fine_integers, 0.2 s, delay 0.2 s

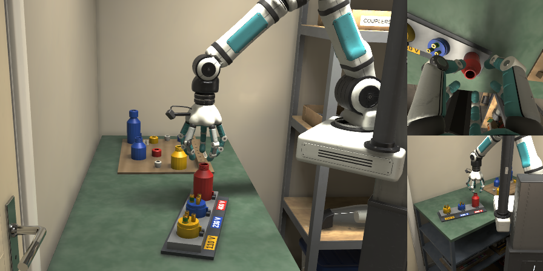R 411 330 171, 1 0 -100, -10 -99 0, 67, tips 0 -42 146, 40 -13 147, 25 34 147, -24 34 147, -40 -13 147. Base. Camera -265 1391 581, 51 -81 -27, -84 -55 4
41076,33023,17095,-31358,1605,-122,6741,0,-4153,14631,3964,-1308,14661,2485,3355,14673,-2421,3412,14697,-3959,-1265,14652,0,0,0

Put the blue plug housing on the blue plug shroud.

47798,29984,19097,-30530,-7538,-429,6972,0,-4310,14630,4135,-1310,14660,2490,3443,14673,-2508,3502,14696,-4130,-1348,14651,-4,6,-1
